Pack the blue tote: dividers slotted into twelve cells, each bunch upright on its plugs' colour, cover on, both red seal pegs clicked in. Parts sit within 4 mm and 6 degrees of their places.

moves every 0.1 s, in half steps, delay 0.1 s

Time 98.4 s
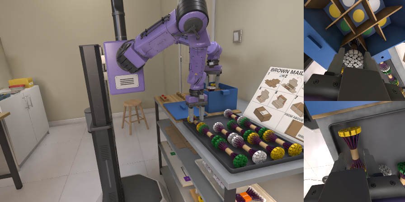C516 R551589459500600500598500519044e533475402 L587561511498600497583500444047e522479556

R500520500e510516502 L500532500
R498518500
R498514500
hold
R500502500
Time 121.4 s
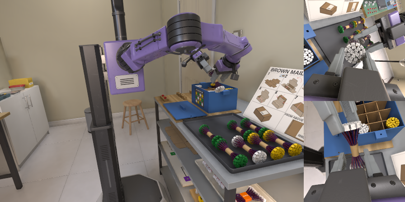C516 R582541473487572568598500519044e524488385 L578533489534560427454443432046e514485597

R523546414458500492500 L551498576536500506500e500492494
R527568414454500492500 L563500577542500508500e510484474
R527576414452500492500 L569498575544500508500
R527576414450500492500 L569496575544500508500
R525572414450500490500 L567496577544498508500
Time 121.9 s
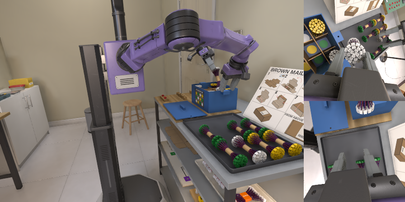C516 R586550457491588547598500519044e522486384 L588533503530577443456458420046e514483596

R525570414450500490500 L567496577544498508500
R525574416450500490500 L567496579544500506500
R525580416452500490500e524498522 L567494577544500506500e529500426
R521588430460500492500e528508522 L565494575544500506500
R514596452472500494500e530516522 L559494567540498506500
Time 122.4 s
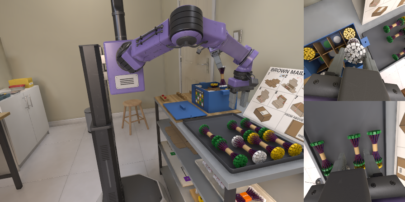C516 R592568437498600510598500519044e526484388 L604532521525593474458486410046e519480582

R506582474e526520518 L546496550530500504500
R502552490492500498500e516516510 L526498528518500502500
Re506506504
hold
L498498502
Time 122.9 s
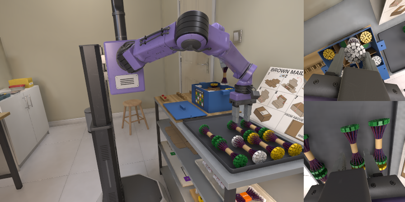C516 R593581432500600500598500519044e531487392 L612532529522597490458500409046e523483570

hold
hold
hold
L500516500
L498534500
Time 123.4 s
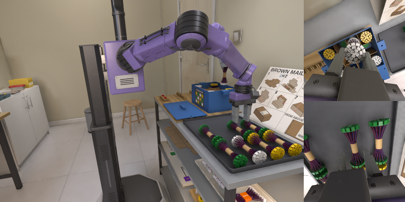C516 R593581432500600500598500519044e531486392 L612532529522597490459500409046e523483570

L498548500
R500500500 L500550500
L500556500
R500502500 L500562500
R500510500 L500566500
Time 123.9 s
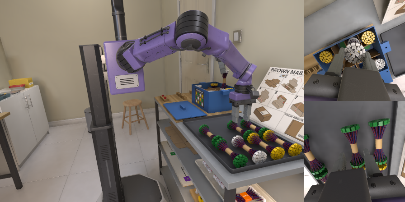C516 R593580432500600500598500519044e531486392 L611542529522597490459500409046e524485571

R500522500 L500568500
R500532500 L500568500e506532506
R500538500 L500566500e504532506
R500538500 L498566500e504530504
R500536500 L498562500e506530500
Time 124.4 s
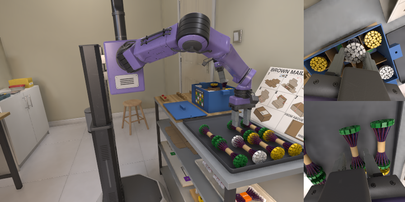C516 R593586432500600500598500519044e532488393 L612557529522597490459500409046e525491572

R500530500 L498554500
R500524500 L500544500
R500520500 L500526500
R500516500 L500514500
R500512500
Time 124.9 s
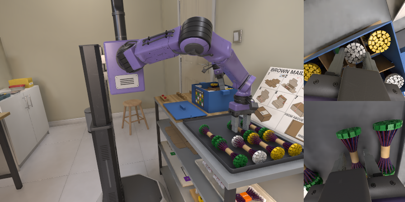C516 R594592432500600500598500519044e534490394 L612567529522597490459500409046e526497572

R498506500
hold
R500500500500500500464 L500500500500500500510
L500500500500500500507
hold
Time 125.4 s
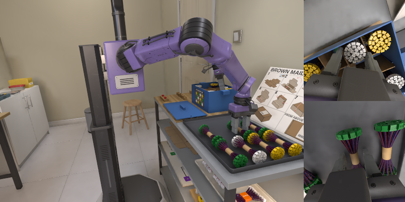C516 R593593432500600500598500519026e535491395 L611567529522597490459500409054e526497572

hold
R500492500 L498494500
R500462502 L498470500
R498426504502500500500 L494442496498500500500
R494396520510500502500e466468474 L480422480488500498500
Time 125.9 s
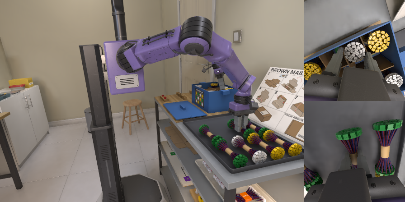C516 R594590432500600500598500519017e534490394 L612564529522597490459500409053e526496572

R486382540520500504500e462474470 L462414460476502498515
R479392564532500506500e466486472 L445420442466506496500
R473408584540500508500e474496476 L437428433462506496500
R471422596546498510500e482504482 L433434429460508496500e471480570
R471428600548500510500e486508484 L433434427458508496500
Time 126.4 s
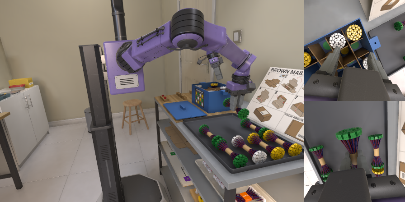C516 R590568443497598519598499518017e527485389 L602548519524593471456484412068e522486582

R471428600550500510500 L433434427458508496500
R471428600550500510500 L431434425456506496500
R471426600550500510500 L431434425456506496500
R471428598550500510500 L431436427458506496500
R473432592548500510500 L437440429460508496500e484514534
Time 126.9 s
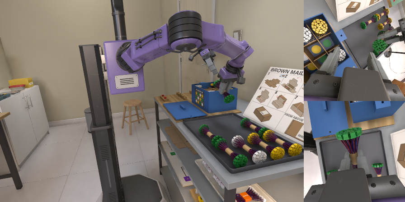C516 R585554462491587548598500519017e525487386 L589535505525580446451462421068e516484594

R477440578542500508500 L445454432464506496500e492518522
R486460552528500506500 L463480436474506498500e504522504
R494480526 L481506442484504498500
R498494508 L494528448492502500500
L502536456
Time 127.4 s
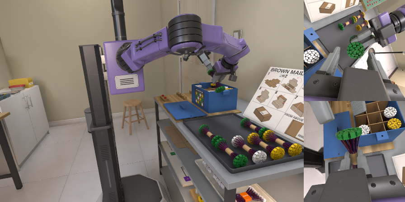C516 R580543477487571569598500519017e525489386 L578528490525564428447446434068e515487597

L504528470
hold
hold
L500500502500500500468
hold
